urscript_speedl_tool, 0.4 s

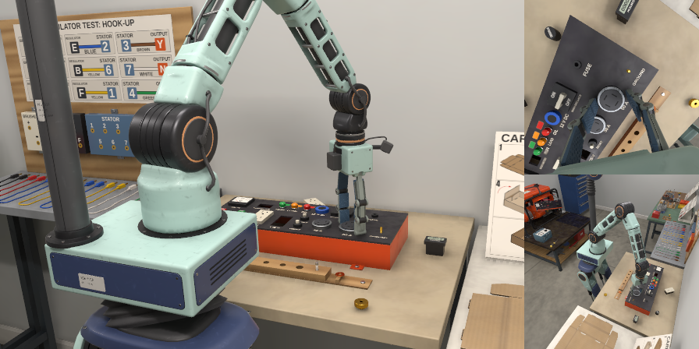R 174 474 1195, 0 100 0, 33 0 -94, 65. Base. Camera 560, -2 28 96, 100 6 0

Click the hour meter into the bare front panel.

speedl(in_tool([0.000, 0.000, -0.034, 0.00, 0.00, 0.00]), a=5)
rq_move(136)
set_base([0.000, 0.000, 0.000])
